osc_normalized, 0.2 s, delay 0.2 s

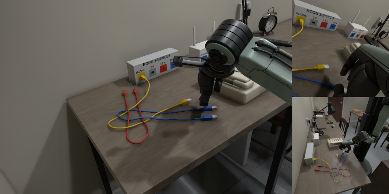R 245 -368 809, 7 -12 -99, -52 -85 6, 11, tips 22 35 129, 23 78 130, 8 52 89, -14 49 79. Base. Camera 542 133 1172, -20 -84 -51, -95 29 -11

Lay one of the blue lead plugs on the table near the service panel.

[-0.013, 0.051, -0.015, 0.034, 0.025, 0.071, 0.80, 0.000, 0.000, 0.000, 0.000, 0.000, 0.000, 0.000, 0.000, 0.000, 0.000, 0.000, 0.000, 0.000, 0.000, 0.000]
